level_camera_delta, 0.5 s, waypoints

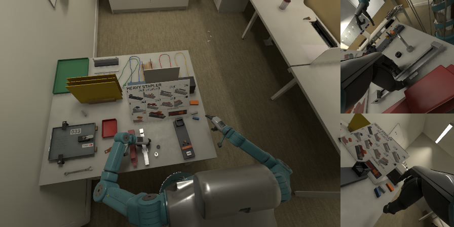R 305 973 391, -20 91 37, -44 -42 79, 56, tips 15 -2 125, 15 96 125, 6 43 74. L -127 1100 270, 0 100 1, -97 0 -23, 23, tips 15 -27 125, 21 -65 125, 4 -64 126. Base. Camera 1966, 4 91 42, 100 -5 0

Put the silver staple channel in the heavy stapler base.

R500500500500500500499t500501500i500500500m500500499 L501488500500500500482t502478493i500514496m500506498
